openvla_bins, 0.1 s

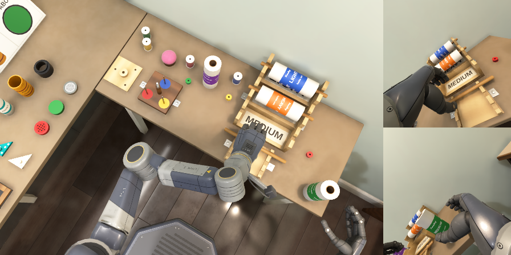R 431 264 947, -42 -88 23, 91 -41 11, 78, tips 15 0 125, 22 93 125, 4 93 125, -12 94 122, -28 95 107. L 186 51 984, 12 3 99, -48 87 3, 60, tips 15 -9 125, 21 -84 125, 4 -84 125, -12 -85 122, -27 -87 109. Base. Camera 1080, 0 -25 -97

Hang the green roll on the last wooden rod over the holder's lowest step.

128 128 128 128 128 128 205 128 128 128 128 128 128 128 128 128 128 128 128 128 128 128 128 128 128 128 128 128 158 128 128 128 128 128 128 128 128 128 128 128 128 128 128 128 128 128 128
